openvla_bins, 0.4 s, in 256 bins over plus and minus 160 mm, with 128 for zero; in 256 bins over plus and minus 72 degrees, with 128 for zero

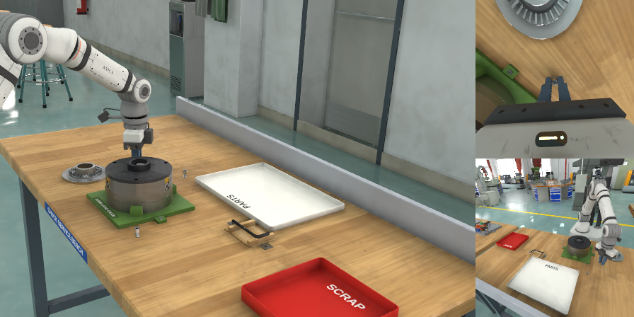R -279 27 1494, -3 93 35, 1 -35 94, 12. Camera 580, 4 -94 -35

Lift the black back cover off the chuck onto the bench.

129 123 126 128 128 128 51
